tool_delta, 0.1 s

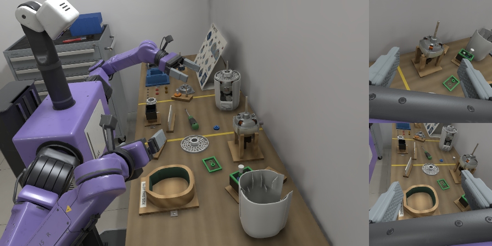R -139 412 550, 18 33 93, 94 -33 -6, 94. L -15 459 1048, 83 32 -46, -48 -3 -88, 94. Base. Camera 763, -5 55 83, 100 9 0

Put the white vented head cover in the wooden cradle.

R500500501 L500500500 B500500466
